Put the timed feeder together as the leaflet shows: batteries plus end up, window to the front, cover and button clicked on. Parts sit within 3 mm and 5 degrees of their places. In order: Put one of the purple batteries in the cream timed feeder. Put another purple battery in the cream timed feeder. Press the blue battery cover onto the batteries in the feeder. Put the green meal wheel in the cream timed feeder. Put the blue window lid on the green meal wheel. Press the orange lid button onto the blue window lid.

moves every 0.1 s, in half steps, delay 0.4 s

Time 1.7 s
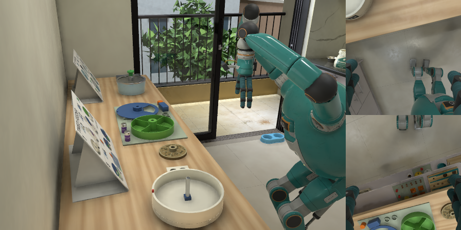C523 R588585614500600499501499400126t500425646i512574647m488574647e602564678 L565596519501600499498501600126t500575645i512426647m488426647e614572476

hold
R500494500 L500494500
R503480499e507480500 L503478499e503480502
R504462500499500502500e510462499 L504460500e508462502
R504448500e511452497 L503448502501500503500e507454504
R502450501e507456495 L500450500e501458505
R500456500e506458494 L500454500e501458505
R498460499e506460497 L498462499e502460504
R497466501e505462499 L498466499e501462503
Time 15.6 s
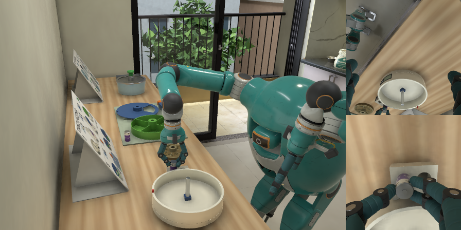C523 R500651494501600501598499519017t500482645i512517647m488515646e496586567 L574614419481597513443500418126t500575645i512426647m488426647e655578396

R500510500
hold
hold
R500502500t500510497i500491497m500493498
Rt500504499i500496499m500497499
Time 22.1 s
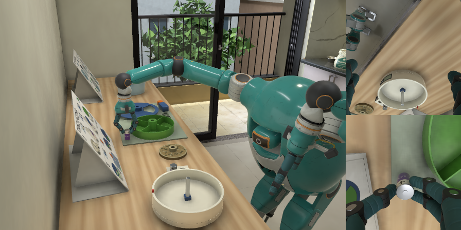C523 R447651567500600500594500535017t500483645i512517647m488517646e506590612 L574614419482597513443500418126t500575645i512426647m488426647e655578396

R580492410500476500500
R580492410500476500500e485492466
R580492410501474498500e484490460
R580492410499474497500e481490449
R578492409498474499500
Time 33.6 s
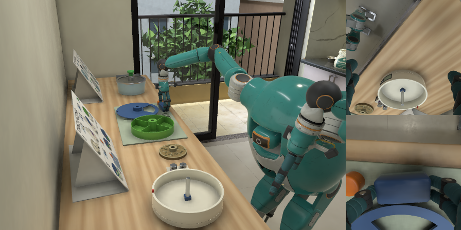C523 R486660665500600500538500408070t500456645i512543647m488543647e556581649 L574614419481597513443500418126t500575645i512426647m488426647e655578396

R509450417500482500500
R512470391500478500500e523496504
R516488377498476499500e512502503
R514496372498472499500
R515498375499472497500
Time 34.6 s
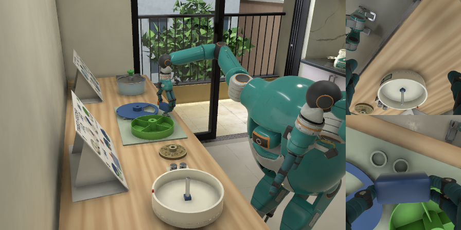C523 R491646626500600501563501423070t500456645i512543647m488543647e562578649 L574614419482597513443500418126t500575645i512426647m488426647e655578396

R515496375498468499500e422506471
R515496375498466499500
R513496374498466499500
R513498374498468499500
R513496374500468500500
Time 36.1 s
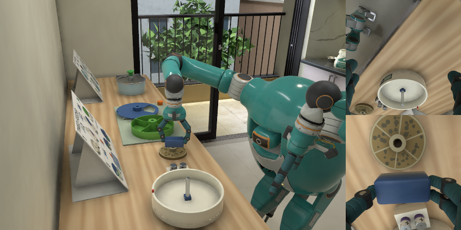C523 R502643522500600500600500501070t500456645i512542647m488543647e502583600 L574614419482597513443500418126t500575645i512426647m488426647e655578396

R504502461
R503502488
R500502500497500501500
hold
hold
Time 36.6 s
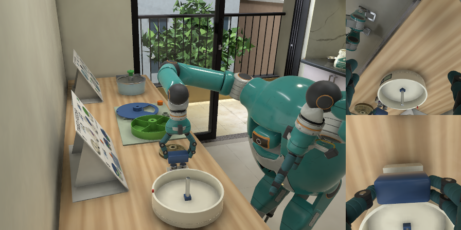C523 R505643495500600501598500519070t500456645i512542647m488543647e497585570 L574614419482597513443500418126t500575645i512426647m488426647e655578396

R502504501
R503508499499502502500
R503512499
R500512500
R499512502
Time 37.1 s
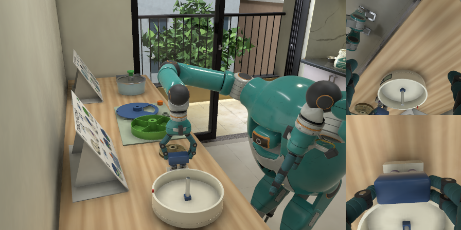C523 R505644495500600500598500519070t500456645i512542647m488543647e497585569 L574614419482597513443500418126t500575645i512426647m488426647e655578396

R500512500
R500512500
R500510500
R500510500
R500512500
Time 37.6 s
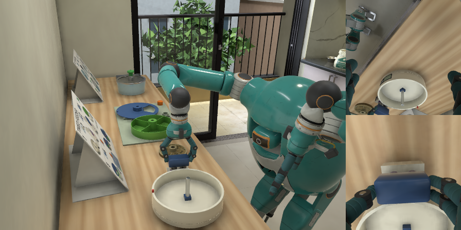C523 R505647495499600499598501518070t500456645i512542647m488543647e496586569 L574614419481597513443500418126t500575645i512426647m488426647e655578396

R500512500
R500512500
R500512500
R502512501
R502510501
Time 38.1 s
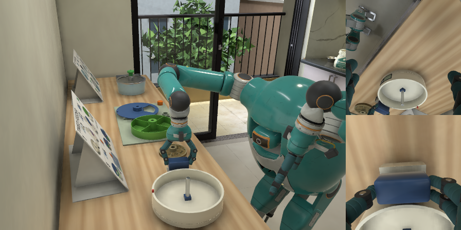C523 R505650495499600499598501518070t500456645i512542647m488543647e496588569 L574614419481597513443500418126t500575645i512426647m488426647e655578396

R500508500
hold
hold
R500506500
R500512500
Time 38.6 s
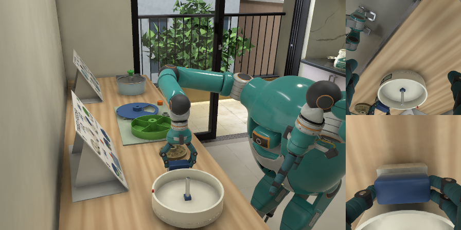C523 R506653495499600499598501518070t500455645i512542646m488543647e496589569 L574614419481597513443500418126t500575645i512426647m488426647e655578396

R500516500
R499520502
R497524501
R497528501
R499528502
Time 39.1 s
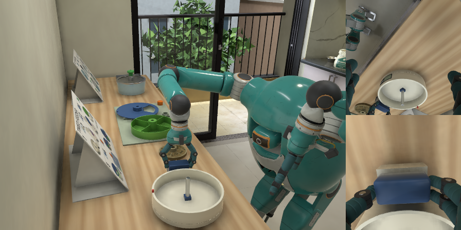C523 R506653495499600499598501518070t500455645i512542646m488542646e496590569 L574614419481597513443500418126t500575645i512426647m488426647e655578396

R498502499500500500500
R497500501
hold
hold
hold
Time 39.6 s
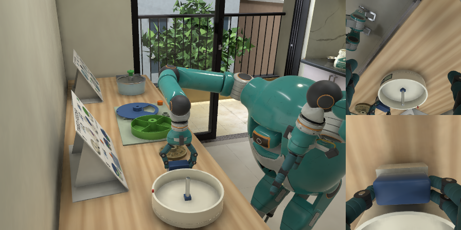C523 R506653495499600499598501518070t500455645i512542646m488542646e496590569 L574614419481597513443500418126t500575645i512426647m488426647e655578396

hold
hold
R499500502
R499496502
hold
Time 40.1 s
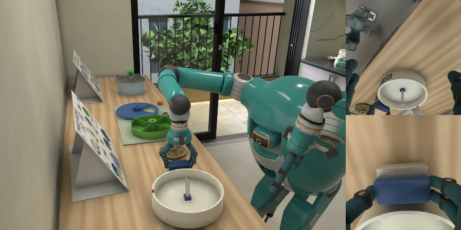C523 R506653495499600499598501518070t500455645i512542646m488542646e496590569 L574614419481597513443500418126t500575645i512426647m488426647e655578396

hold
R499500502
R497502501502500501500t500518498i500485499m500486499
Rt500506500i500495500m500495500
Rt500499500i500501500m500501500
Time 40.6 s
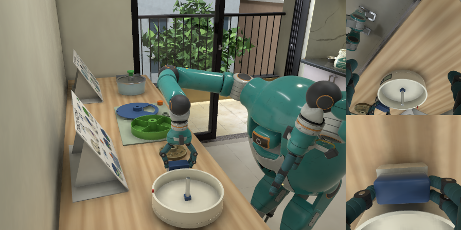C523 R506653495499600499598501518070t500455645i512542646m488542646e496590569 L574614419482597513443500418126t500575645i512426647m488426647e655578396

R499502502500500500500t500498500i500502500m500502500
Rt500497500i500503500m500503500
R499502502t500496500i500503500m500503500
Rt500494500i500507500m500506500
Rt500496500i500505500
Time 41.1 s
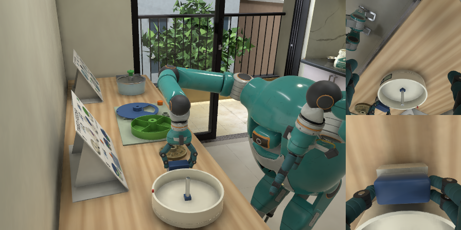C523 R505653495499600500598501518073t500454645i512544646m488544646e496590569 L574614419481597513443500418126t500575645i512426647m488426647e655578396

hold
hold
hold
hold
R500496500
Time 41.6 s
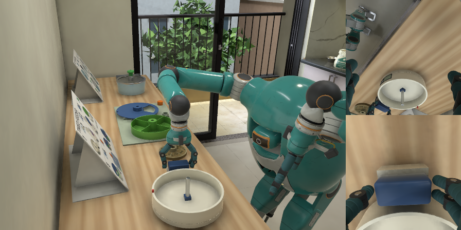C523 R505653495499600500598501518085t500448645i512550646m488550646e496590569 L574614419481597513443500418126t500575645i512426647m488426647e655578396

R499474502
R497454510t500507500i500495500m500495500
R488452541t500515500i500487500m500487500
R476466576500498500500i500487500
R468484602t500508500i500488500m500487500e512486602
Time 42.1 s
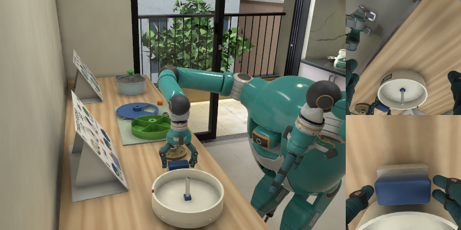C523 R505652495499600500598501518086t500448645i512550646m488551646e496590569 L574614419481597513443500418126t500575645i512426647m488426647e655578396

R464496609501498498500t500503500i500495500m500495500e520490609
R464500609501496498500t500504500i500496500m500495500e527494608
R466502610t500502500m500498500
R466498610502496501500t500509498i500493499m500493499
R467504613t500503500i500498500m500498500
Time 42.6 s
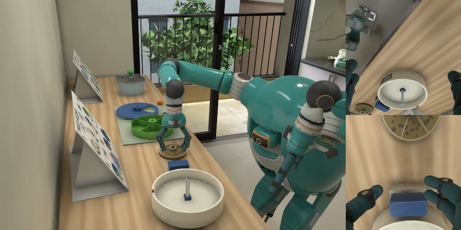C523 R500643512499600499598501519058t500462645i512537646m488537646e497585585 L574614419481597513443500418126t500575645i512426647m488426647e655578396

R465502612500498500500t500509499i500493500m500493500
R464500609500496500500t500497501i500502501m500502501
R464500609
R464500609503498499500t500495501
R464502609503496499500
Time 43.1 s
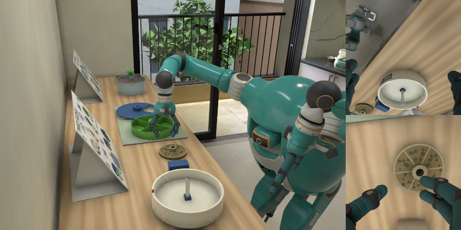C523 R490644543499600500598501522046t500468645i512532646m488532646e507584613 L574614419481597513443500418126t500575645i512426647m488426647e655578396

R466502610
R466500610500498500500
R466500605500498500500
R471502585
R480502562502498501500
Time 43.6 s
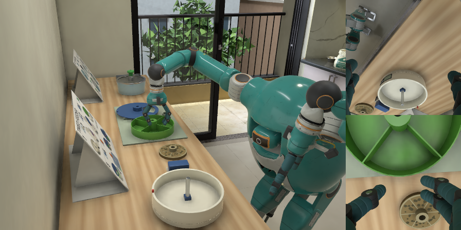C523 R481644573500600500597500525050t500466645i512533647m488533647e524582632 L574614419481597513443500418126t500575645i512426647m488426647e655578396

R489500535
hold
hold
hold
R501512498
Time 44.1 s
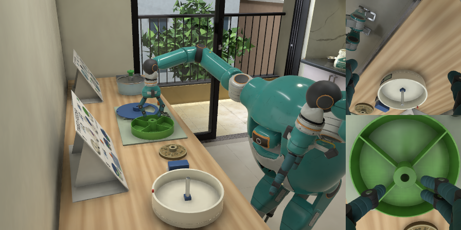C523 R474644596500600500596500527051t500465646i512533647m488533647e534580639 L574614419481597513443500418126t500575645i512426647m488426647e655578396

R502524497500502500500
R502534497
R503538499
R503536499
R500528500
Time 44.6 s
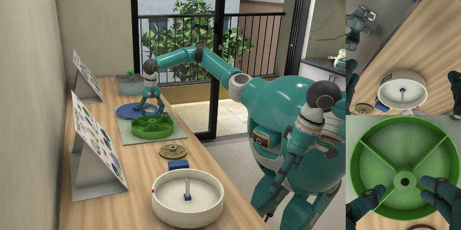C523 R474646596500600500596500527051t500465646i512533647m488533647e535580639 L574614419481597513443500418126t500575645i512426647m488426647e655578396

R500514500
R500504500
R500500500
Rt500504500i500496500m500496500
Rt500505500i500495500m500495500
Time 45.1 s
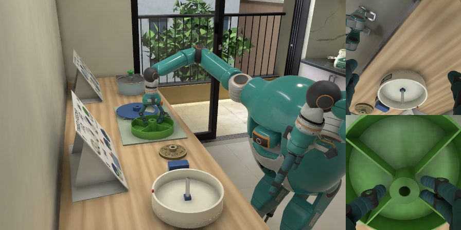C523 R474654596500600500597500526051t500465646i512533647m488533647e533580638 L574614419481597513443500418126t500575645i512426647m488426647e655578396

Rt500505500i500495500m500495500
Rt500505500i500495500m500495500
Rt500505500i500495500m500495500
Rt500505500i500495500m500495500
Rt500501500i500499500m500499500
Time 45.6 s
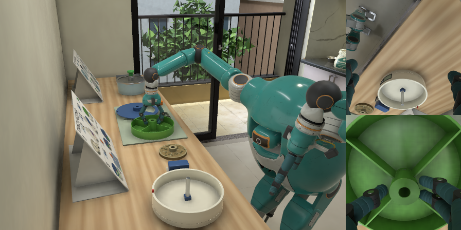C523 R474655596500600500597500526044t500469646i512530647m488530647e533580638 L574614419481597513443500418126t500575645i512426647m488426647e655578396

Rt500510497i500492498m500492498
Rt500520493i500485495m500485495
Rt500527488i500478492m500479492
Rt500526489i500479493
Rt500526489i500478493m500479493
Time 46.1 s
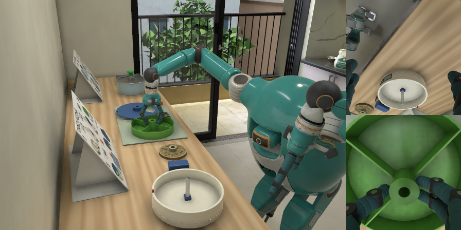C523 R474654596500600500597500526037t500473646i512526647m488526647e533580638 L574614419481597513443500418126t500575645i512426647m488426647e655578396

Rt500524491i500480494m500481494
Rt500518494i500484496m500485496
hold
R500494500
R500468500
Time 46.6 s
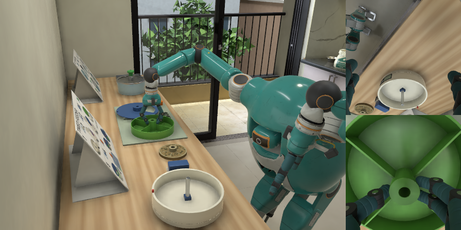C523 R474655596500600500597500526033t500475645i512525646m488524646e533580638 L574614419481597513443500418126t500575645i512426647m488426647e655578396

R502442492
R511432458
R521440420500502500500t500521492i500482494m500483495
R529458394t500524491i500480493m500481494
R532474382t500526489i500478492m500479493
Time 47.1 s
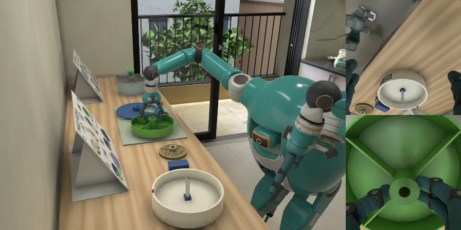C523 R474650596500600500597500526033t500475645i512525647m488525646e534580639 L574614419482597513443500418126t500575645i512426647m488426647e655578396

R534480378501502498500
R534480378
R534482378498502499500e431510428
R534482378e434504415
R535480377500502500500e435504405
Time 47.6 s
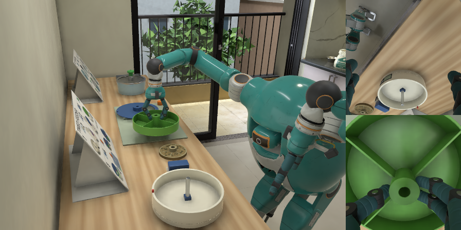C523 R482638568500600501597500525033t500475645i512525647m488524646e522583630 L574614419482597513443500418126t500575645i512426647m488426647e655578396

R534480378500502500500e442502397
R532480377
R534482378498502499500
R534480378498504499500
R534480378
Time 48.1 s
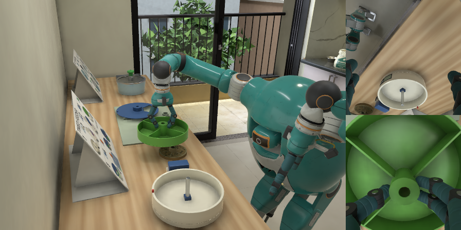C523 R490633537500600501597500523033t500475645i512525647m488524646e507585612 L574614419482597513443500418126t500575645i512426647m488426647e655578396

R534482378499502502500e492486378
R534482378499502502500e505480376
R533484376e514486376
R533490376e523494377
R535494377497502501500e533494380
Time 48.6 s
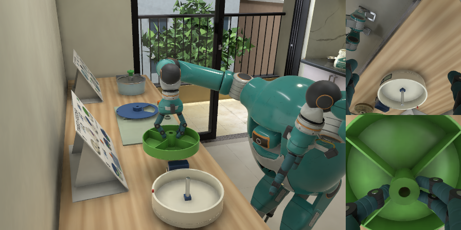C523 R499628504501600501598499521033t500475645i512525647m488524646e497584581 L574614419482597513443500418126t500575645i512426647m488426647e655578396

R533500383e541498385
R528504400e542500404
R520504426500500500500e538500427
R510502459
hold
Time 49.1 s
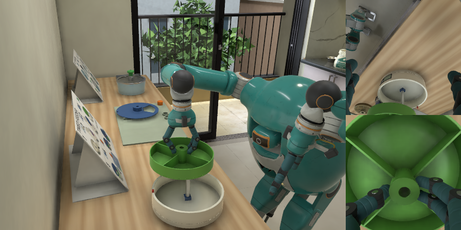C523 R508625471500600501598500519033t500475645i512525647m488524646e502581547 L574614419482597513443500418126t500575645i512426647m488426647e655578396

hold
hold
hold
R501504498
R501508498498498499500
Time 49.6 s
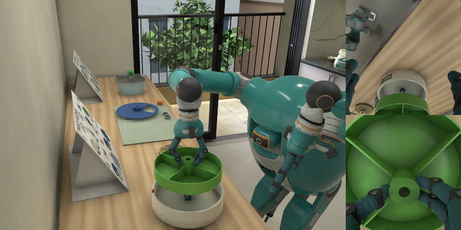C523 R512626457500600501598500519033t500475645i512525647m488524646e510581530 L574614419482597513443500418126t500575645i512426647m488426647e655578396

R501510498
R500510500
R500510500
R500510500
R500510500
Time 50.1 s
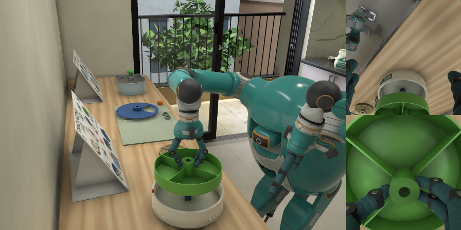C523 R512628457500600500598500520033t500475645i512525647m488524646e510582531 L574614419481597513443500418126t500575645i512426647m488426647e655578396

R500512500
R500510500
R500510500
R500510500
R500510500
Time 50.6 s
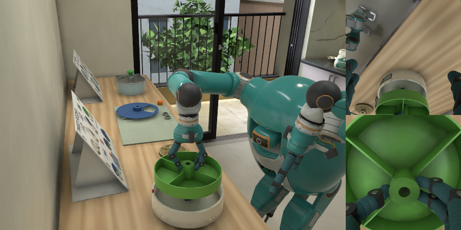C523 R512631457500600500598500520033t500475645i512525647m488524646e509584531 L574614419481597513443500418126t500575645i512426647m488426647e655578396

R500510500
R502510501
R502508501
hold
hold
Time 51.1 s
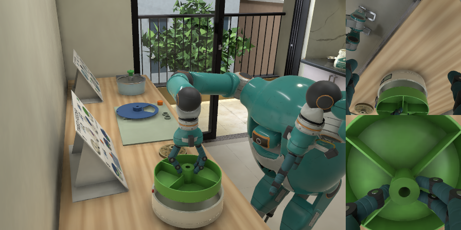C523 R512634457500600500598500520033t500475645i512525647m488524646e508586531 L574614419481597513443500418126t500575645i512426647m488426647e655578396

hold
R500520500
R500542500
R500552500
R500548500e495518504
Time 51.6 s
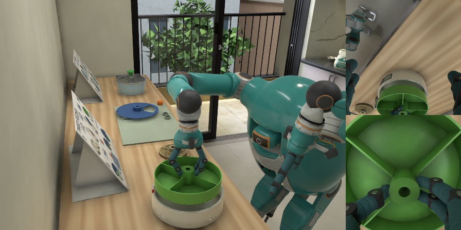C523 R512635457500600500598500520033t500475645i512525647m488524646e508587531 L574614419481597513443500418126t500575645i512426647m488426647e655578396

R500540500
R500530500
R500524500
R500518500
hold
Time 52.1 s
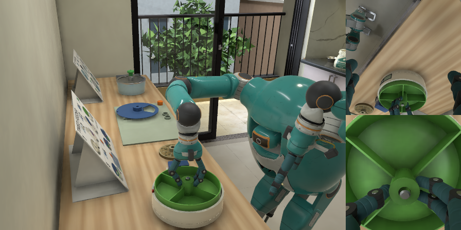C523 R512647457500600500598500520033t500475645i512525647m488524646e507592531 L574614419482597513443500418126t500575645i512426647m488426647e655578396

R500502500
hold
hold
R500500500
hold
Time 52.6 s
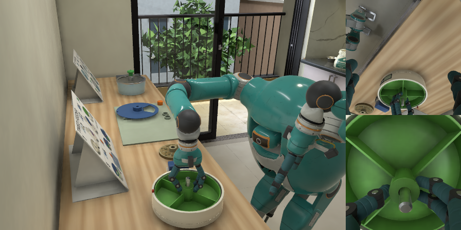C523 R512651457500600500598500520033t500475645i512525646m488524646e507594531 L574614419481597513443500418126t500575645i512426647m488426647e655578396

hold
hold
hold
hold
hold
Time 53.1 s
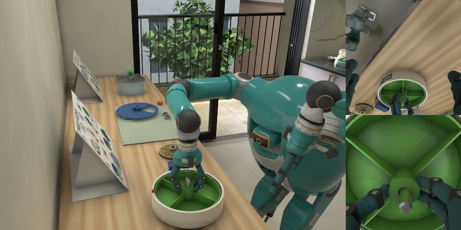C523 R512651457501600500598499520033t500475645i512525646m488524646e507595532 L574614419482597513443500418126t500575645i512426647m488426647e655578396

hold
Rt500518494i500484495m500485496
Rt500505499i500495499m500496499
Rt500499500i500501500m500501500
Rt500498500i500502500m500502500
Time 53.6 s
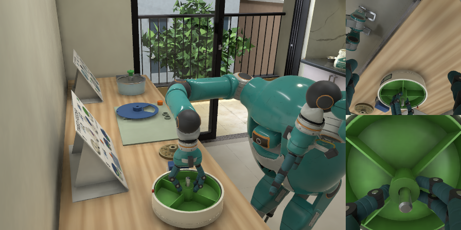C523 R512651457500600500598500520033t500475645i512525646m488524646e507595532 L574614419481597513443500418126t500575645i512426647m488426647e655578396

Rt500497500i500503500m500503500
Rt500496500i500504500m500505500
Rt500494500i500505500m500506500
Rt500496500
hold
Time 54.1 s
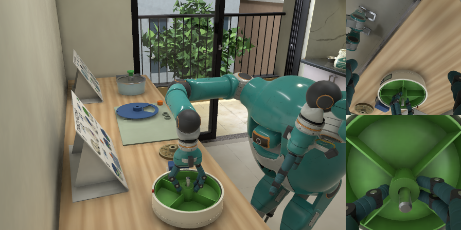C523 R512651457500600500598500520038t500472645i512527647m488526647e507594532 L574614419481597513443500418126t500575645i512426647m488426647e655578396

Rm500501500
R500494500
R500468500
R497440505t500495500i500505500m500505500
R488424528500502500500t500493500i500507500m500507500
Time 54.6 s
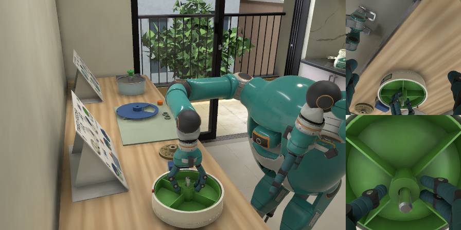C523 R512651457500600500598500520048t500467645i512532647m488532647e507595532 L574614419481597513443500418126t500575645i512426647m488426647e655578396

R478424557500506500500i500506500m500506500
R467448589500508500500e466470587
R459476610500508500500e462482605
R454490619503508499500e467494617
R454490619503510499500e477494616
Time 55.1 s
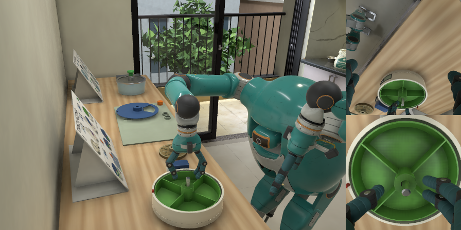C523 R511638461500600500598500519058t500462645i512537647m488537647e506589534 L574614419481597513443500418126t500575645i512426647m488426647e655578396

R454488619503510499500
R454488619501508498500
R455488617500508500500
R458490612502508501500
R465492596e516494583
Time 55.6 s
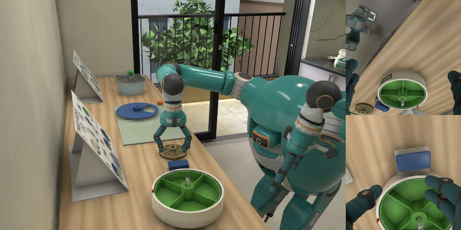C523 R499632491500600500599500510062t500460645i512539647m488539647e497585562 L574614419481597513443500418126t500575645i512426647m488426647e655578396

R474496568503504499500e515492557
R487496534
R496498511
hold
R498502499500500500500
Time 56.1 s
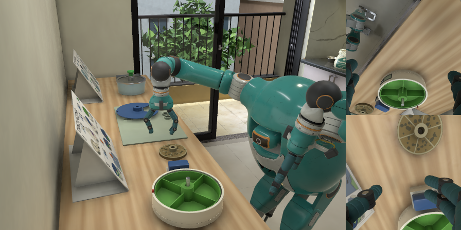C523 R488629520500600500600500504062t500460645i512539647m488539647e499584591 L574614419481597513443500418126t500575645i512426647m488426647e655578396

hold
B499495498
R501500498 B498487494
B497479491
B496473489
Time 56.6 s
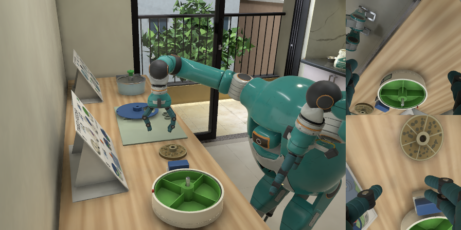C523 R487629523500600500600500503062t500460645i512539647m488539647e500584595 L574614419481597513443500418126t500575645i512426647m488426647e655578396

B495470487
B494470487
B495472488
B496476490
B497483493
